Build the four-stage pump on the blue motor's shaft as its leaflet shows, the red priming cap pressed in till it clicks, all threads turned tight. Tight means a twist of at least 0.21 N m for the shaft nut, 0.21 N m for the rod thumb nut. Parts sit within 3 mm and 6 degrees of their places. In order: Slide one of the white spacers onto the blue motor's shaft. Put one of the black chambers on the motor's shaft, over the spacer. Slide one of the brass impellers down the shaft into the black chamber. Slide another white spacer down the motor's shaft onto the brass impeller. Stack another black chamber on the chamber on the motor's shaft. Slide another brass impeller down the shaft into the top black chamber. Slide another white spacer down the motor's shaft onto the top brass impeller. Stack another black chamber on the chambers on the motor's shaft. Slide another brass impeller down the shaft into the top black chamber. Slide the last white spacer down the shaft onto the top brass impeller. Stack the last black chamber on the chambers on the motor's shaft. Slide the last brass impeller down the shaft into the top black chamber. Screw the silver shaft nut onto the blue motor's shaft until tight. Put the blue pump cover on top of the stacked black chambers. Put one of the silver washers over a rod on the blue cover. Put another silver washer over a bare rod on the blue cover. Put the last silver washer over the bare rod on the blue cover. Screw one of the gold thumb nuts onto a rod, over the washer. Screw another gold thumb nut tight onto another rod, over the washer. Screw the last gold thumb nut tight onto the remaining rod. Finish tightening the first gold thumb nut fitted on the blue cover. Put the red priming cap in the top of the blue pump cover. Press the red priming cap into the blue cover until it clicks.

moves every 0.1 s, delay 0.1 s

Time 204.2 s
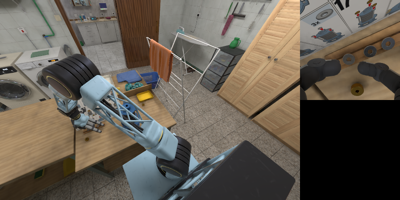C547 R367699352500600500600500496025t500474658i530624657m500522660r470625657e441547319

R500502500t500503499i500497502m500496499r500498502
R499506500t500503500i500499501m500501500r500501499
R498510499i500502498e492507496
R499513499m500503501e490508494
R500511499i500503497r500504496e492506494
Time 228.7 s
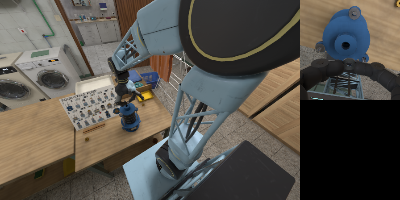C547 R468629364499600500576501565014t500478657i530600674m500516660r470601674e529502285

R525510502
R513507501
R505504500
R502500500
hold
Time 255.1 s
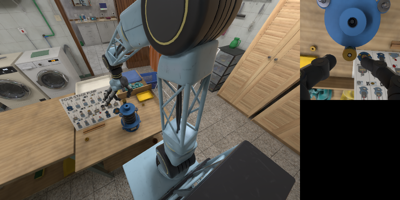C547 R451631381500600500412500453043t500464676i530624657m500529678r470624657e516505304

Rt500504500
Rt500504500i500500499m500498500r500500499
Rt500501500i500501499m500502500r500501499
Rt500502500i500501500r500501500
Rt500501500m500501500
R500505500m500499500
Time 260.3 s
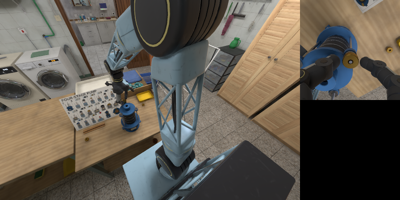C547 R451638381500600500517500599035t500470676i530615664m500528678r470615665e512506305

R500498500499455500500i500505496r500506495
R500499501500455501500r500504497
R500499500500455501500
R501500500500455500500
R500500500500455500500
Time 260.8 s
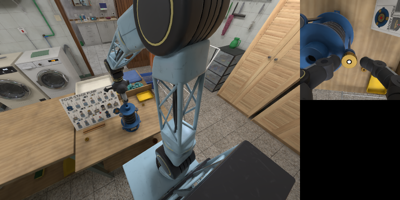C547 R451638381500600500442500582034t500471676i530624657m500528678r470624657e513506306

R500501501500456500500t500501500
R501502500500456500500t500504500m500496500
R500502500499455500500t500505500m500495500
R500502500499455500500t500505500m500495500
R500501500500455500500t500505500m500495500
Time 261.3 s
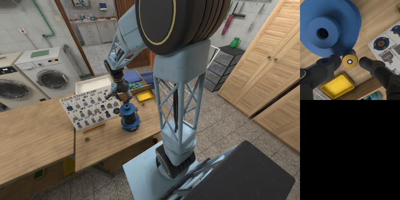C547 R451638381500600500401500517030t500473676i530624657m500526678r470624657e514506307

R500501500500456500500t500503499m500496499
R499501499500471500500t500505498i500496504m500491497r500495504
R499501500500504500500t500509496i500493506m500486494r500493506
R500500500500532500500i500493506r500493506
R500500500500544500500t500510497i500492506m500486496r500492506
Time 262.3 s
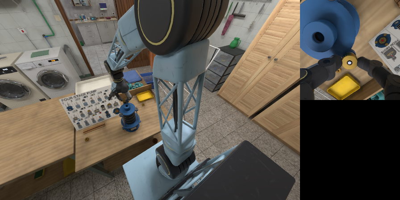C547 R451639381500600500413500549024t500475676i530608670m500522678r470608670e513506307

R500500500500545500500i500494504r500492504
R500500500500545500500
R500500500500545500500r500494503
R500500500500545500500i500500499r500494502
R500500499501544500500
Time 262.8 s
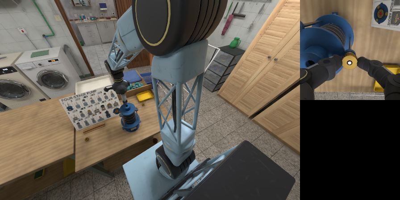C547 R451639381500600500466500594024t500475676i530601674m500522678r470599674e512506306

R500500499500545499500i500501499r500497501
R500500499500545499500i500496502
R500500499500545500500
R500500499501545500500
R500500499500545500500
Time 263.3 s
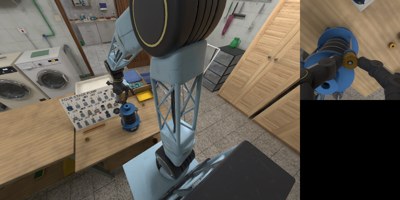C547 R451639381500600500542500591024t500476676i530599675m500523678r470595676e511506305

R500500499500545500500i500498501m500485495
R500500499500545500500m500486495
R500500499500545500500t500504499i500499500m500493498
R500500499500544499500t500499500i500501500m500499500
R500500499500542499500m500501500
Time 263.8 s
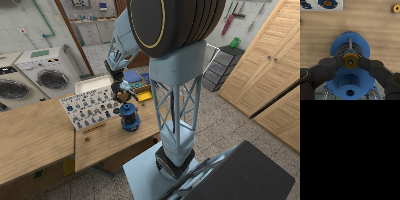C547 R451639380500600500597500526024t500476676i530596676m500523678r470594676e510506304

R500500499500527500500t500499500
R500500500500511500500t500499500
Rt500498500m500501500
Rt500497500m500503500
Rt500497500
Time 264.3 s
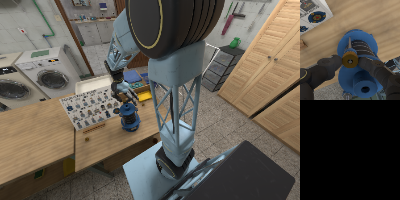C547 R451639380500600500600500495029t500473676i530598676m500526678r470594676e510506304

Ri500503498r500504498
R500500500500491500500i500512493r500515492
R500500500500474500500t500499500i500519488r500517491
R501500500500461500500i500519487r500520487
R501500501500456501500i500515489r500517488
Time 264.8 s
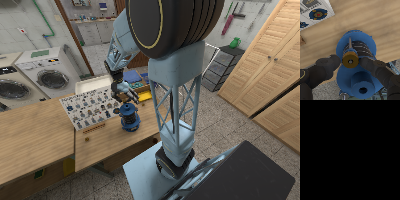C547 R451639380500600500600500510034t500471676i530608670m500528678r470606670e510506304

R501500500500455501500i500509492r500511492
R501499500500455500500i500506495r500507495
R500499500500455500500r500504497
R500498501500455500500
R500498501499455500500
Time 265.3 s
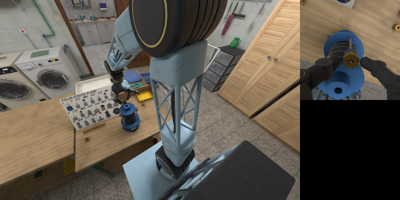C547 R451639380500600500564500577034t500470676i530624657m500528678r470624658e511506305

R500498501499456500500
R500499501499456500500
R500499500500455501500
R500498500500455501500
R500498500500455500500
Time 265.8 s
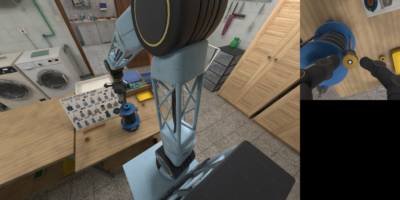C547 R451638381500600500491500600034t500470676i530624657m500528678r470625657e512506305

R500500501500456500500t500499500
R500501501499456500500
R501501500500456500500
R500501500500455500500
R500501500500455500500
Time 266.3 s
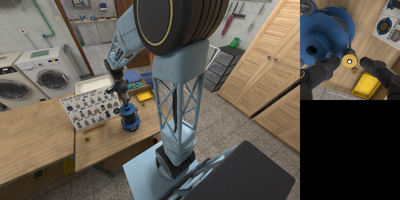C547 R451638381500600500423500564035t500470676i530624657m500528678r470625657e513506306

R500501500499455500500t500503500m500497500
R500502500500455500500t500505500m500495500
R500502500500455500500
R500501500500456500500t500505500m500495500
R500501500499456500500t500501499m500498499
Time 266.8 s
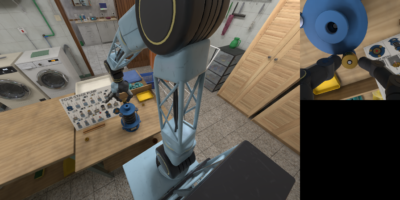C547 R451639381500600500400500491028t500473676i530624657m500524678r470625657e514506307

Rt500504498i500498502m500493497r500498502
R500500500500507500500t500508497i500494505m500488495r500493506
R500500500501534500500t500509497i500491508m500486495r500491508
R500500500501545500500i500491507m500487496r500491507
R500500500500546500500i500492506r500492506
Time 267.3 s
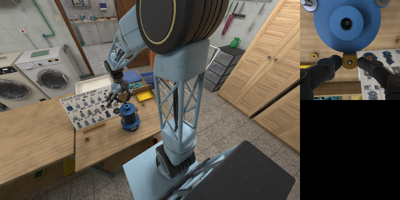C547 R451639381500600500404500473024t500474675i530619662m500522677r470620662e514506307

R500500500500545500500i500492506r500493505
R500499500500545500500i500492505r500497502
R500499500500545500500i500493505
R500500500500545500500
R500500500501545500500i500496502r500502499
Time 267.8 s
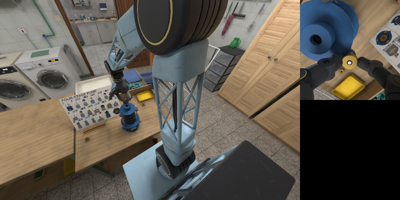C547 R451639381500600500417500556024t500474675i530607671m500522677r470606672e512506307

R500500500501545500500i500501499
R500500500500544500500
R500500500500544500500i500498501
R500500499500545500500
R500499499500545500500
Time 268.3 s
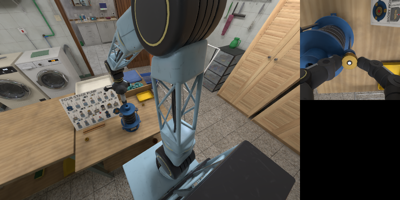C547 R451639381500600500473500596024t500474675i530606671m500522677r470608670e512506306

R500500499500545500500i500497502
R500500499500545500500
R500500498500545499500
R500500498500545499500i500500499
R500500499501545500500
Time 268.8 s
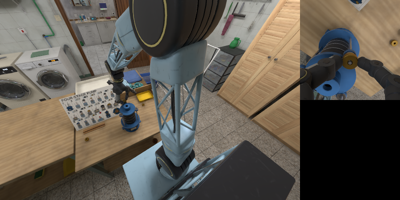C547 R451639381500600500550500587024t500475675i530601674m500522677r470608670e511506305

R500500499501545500500
R500500499500545500500t500506498i500498501m500489496
R499500499500544500500t500502499i500499501m500496499
R499499499500544500500t500499500m500501500
R500500499500535500500
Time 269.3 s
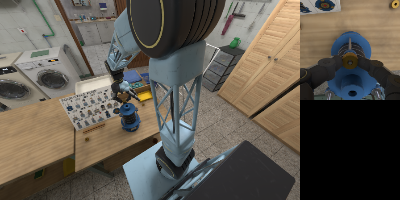C547 R451639380500600500598500519025t500475675i530600674m500524678r470608670e510506304

R500500500500519500500t500499500
Rt500499500m500500499
Rt500497500m500502500
hold
R500500500500497500500
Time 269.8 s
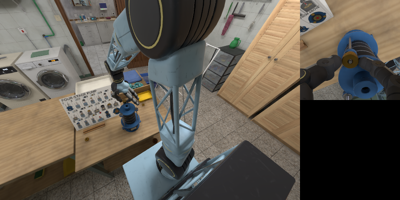C547 R451639380500600500600500494030t500473675i530600674m500526678r470608670e510506304

R500500500500483500500i500507496m500501500r500505497
R500500500500467500500i500515491m500501500r500508494
R501500500500458500500t500499500i500519487m500501500
R501500501500456500500i500516488m500501500r500512490
R501500501500456500500i500510492r500512490
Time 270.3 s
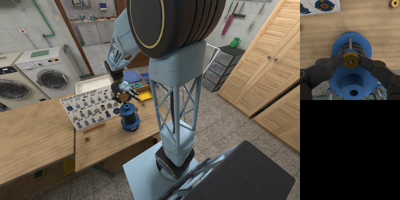C547 R451639380500600500592500538033t500471675i530616665m500527678r470612668e510506304

R500499501499456500500i500509492
R500498500499456500500t500499501i500505496
R500498500500456500500i500503497r500506494
R501498500500456500500r500503497
R500499500499457500500r500503497
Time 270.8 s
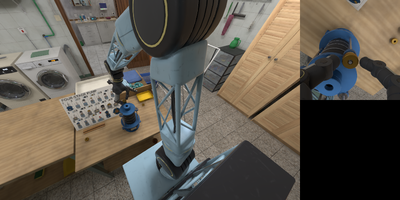C547 R451639381500600500539500592035t500470676i530623658m500528678r470620661e511506305

R500499501499457500500i500503497r500503497
R500499501500456500500r500503497
R500498501500456501500r500503497
R500498500499456501500
R500500500499457500500
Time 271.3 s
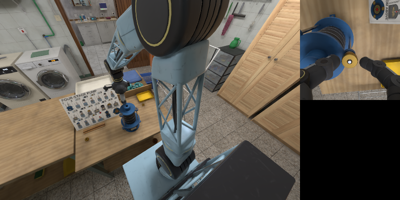C547 R451638381500600500464500593034t500471676i530622660m500528678r470616664e512506305

R501501500500457500500
R500501500500456500500r500506495
R501501501500456500500
R500502500500456500500
R500502500500456500500t500502500i500503497m500499500r500508493
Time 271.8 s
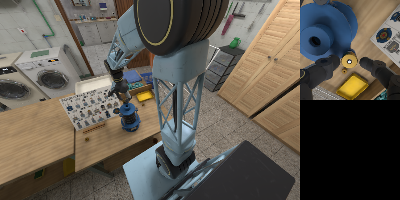C547 R451638381500600500407500535034t500470676i530622659m500528678r470618663e513506306

R500501499500456500500t500505500m500496500
R500501500499455500500r500506495
R500501500499455500500t500505500i500503497m500496500
R500501500500455500500t500501500m500496500
R499501500500465501500t500502499m500498499
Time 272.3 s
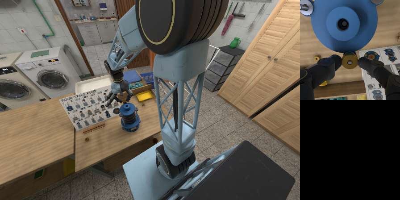C547 R451639381500600500406500466027t500474676i530621660m500524678r470624657e513506307

R500500500500496500500t500506498i500502498m500493498r500498501
R500500501500528500500t500510497i500498502m500488496r500494505
R500500500500544500500t500511496i500494505m500487495r500493506
R500500500500547500500i500492506m500486496r500492506
R500500500500546500500i500492506r500492506
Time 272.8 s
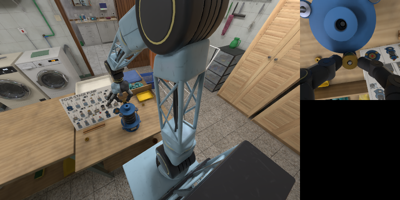C547 R451639381500600500400500494024t500475676i530616665m500522677r470618663e513506307

R500499500501546500500t500510497i500494505r500492506
R500499500501546500500i500494504r500492505
R500500500500545499500i500496502m500487495r500492505
R500500500500544499500i500498501r500492505
R500500500500544500500r500492505
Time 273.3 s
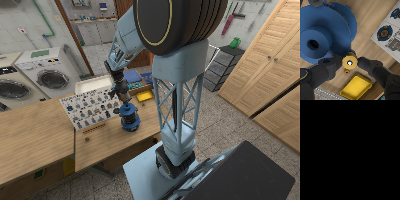C547 R451639381500600500421500561024t500475676i530604673m500522678r470607670e513506307

R500499500500544500500r500492504
R500500500500544500500
R500500500500543500500
R500499499501544500500r500496502
R500499499501544500500
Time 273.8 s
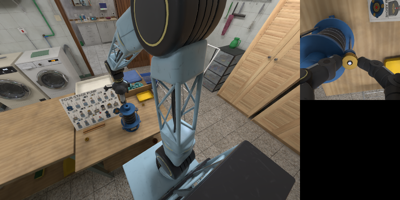C547 R451639381500600500485500599024t500475676i530603673m500522677r470598675e512506306

R500500499500544500500
R500500499500544500500
R500500499500544500500
R500499499500544500500
R500499499500543500500
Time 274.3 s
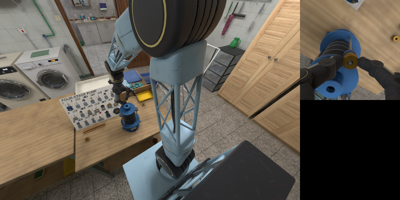C547 R451639380500600500564500577024t500476676i530603673m500523678r470594677e511506305

R500500499500544499500
R500500499500544499500t500507498i500504498m500489497
R500500499500544500500t500502499i500501499m500496499
R500499499500543500500t500499500i500501500m500501500
R500499499500535500500i500499501
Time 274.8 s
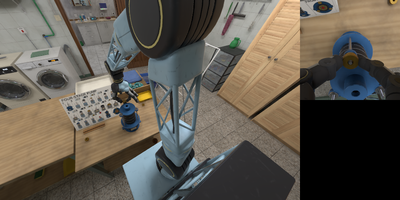C547 R451639380500600500599500511026t500475676i530604673m500524678r470594677e510506304

R500500500500519500500t500499500i500496503m500501500
Rt500499500
Rt500496500i500502499m500503500r500504498
Rt500496500
Rm500502500
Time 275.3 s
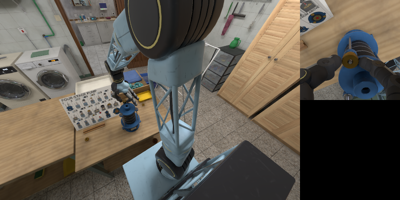C547 R451639380500600500600500494031t500472676i530601675m500526678r470596676e510506304

R500500500500497500500i500509494r500514492
R500500500500482500500i500515489r500517490
R500500500500465500500i500512491r500516490
R500500500500456500500r500515489
R501500500500456500500i500512490r500511491
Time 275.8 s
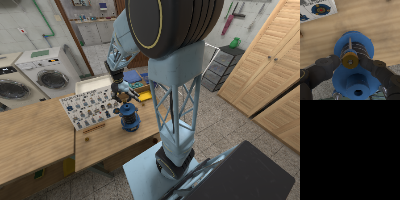C547 R451639380500600500597500525035t500470676i530612667m500528678r470614666e510506304

R501499500500456500500i500511491r500508493
R501499500500456500500i500511491r500505496
R500498501500455500500i500508493
R500499500499455501500i500505496
R500498501499456501500i500502498
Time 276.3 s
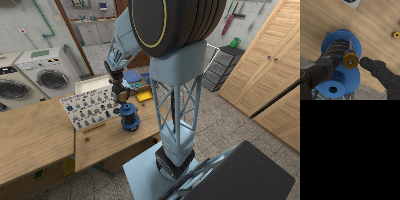C547 R451639380500600500551499586035t500470676i530624658m500528678r470625656e511506305

R500498500499457500500
R500498501500457500500
R500499500500456500500
R500499501500456500500
R500499501500455500500
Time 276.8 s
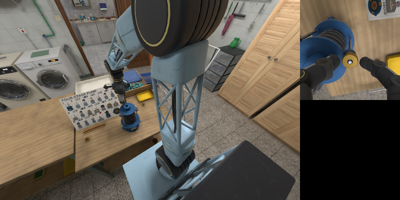C547 R451638381500600500470500595034t500471676i530625657m500528678r470625657e512506305

R500500500499455500500
R501501500499455500500
R500501500500455500500
R500501500500455501500
R500501500500454501500
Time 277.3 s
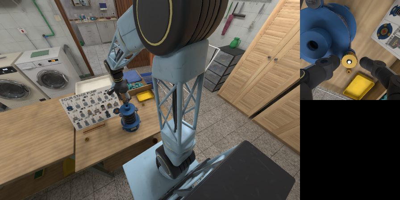C547 R451638381500600500415500552034t500470676i530625657m500528678r470625657e513506306

R501502500500455500500t500503500m500497500
R500502500500455500500t500505500m500495500
R500502500500455500500
R500501500499454500500t500505500m500495500
R500501500499456500500t500502499m500498499
